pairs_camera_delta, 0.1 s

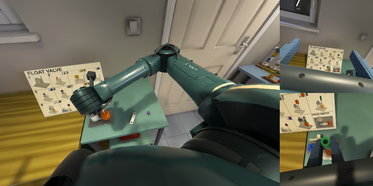R -196 31 457, -28 5 96, 91 -29 28, 17. L -435 7 -47, -13 -66 74, 99 -9 9, 110. Base. Head -30 45. Camera 536, 0 -70 -71

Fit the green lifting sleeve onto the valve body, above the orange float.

R: position x=+0 y=+3 z=+4 grip=-7 | L: position x=+0 y=+0 z=+0 | base forward=+0 left=+0 turn_left=+0.0 | head pan=+0.1 tilt=-0.1
